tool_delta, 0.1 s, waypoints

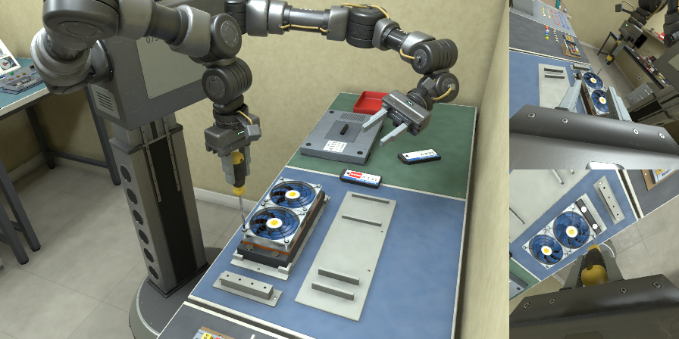R -71 492 756, 0 100 0, -73 0 -69, 33. L 247 480 872, -82 27 -51, -57 -28 77, 46. Base. Camera 717, -4 54 84, 100 7 0

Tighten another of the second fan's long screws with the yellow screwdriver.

R499499501500500564467 L500500501500500500500 B499500500
